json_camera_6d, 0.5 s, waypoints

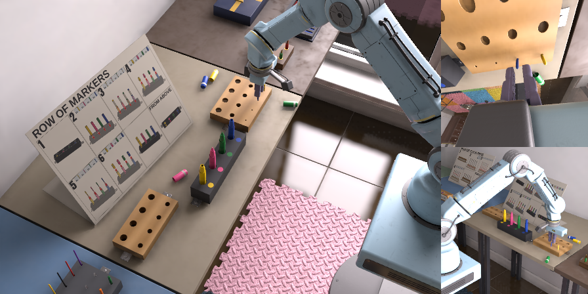R 110 -161 1569, -1 62 79, 44 -70 56, 13. Base. Camera 1207, 0 -61 -79
{"arm": {"position": [0.110, -0.161, 1.569], "rotation": [-0.898, -0.352, 0.263, 0.439, -0.702, 0.560], "gripper": 0.013}, "base": [0.000, 0.000, 0.000]}

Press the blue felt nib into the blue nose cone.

{"arm": {"position": [0.111, -0.159, 1.576], "rotation": [-0.898, -0.353, 0.262, 0.439, -0.702, 0.560], "gripper": 0.013}, "base": [0.000, 0.000, 0.000]}
